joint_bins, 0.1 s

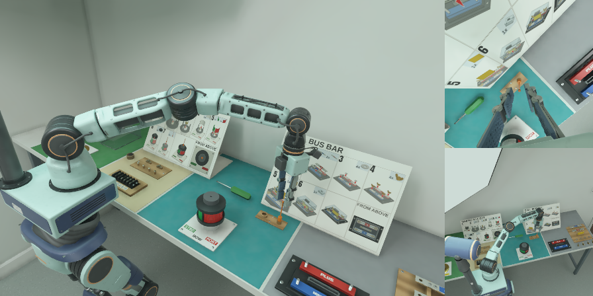R joints 39 73 -64 45 60 85 136, 382 -581 119, 0 0 -100, -56 -83 0, 30. Torso joints 400. Base. Camera -367 -749 712, 76 42 -49, 51 -86 4

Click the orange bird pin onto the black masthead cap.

128 132 129 129 130 123 127 55 128 128 128 128
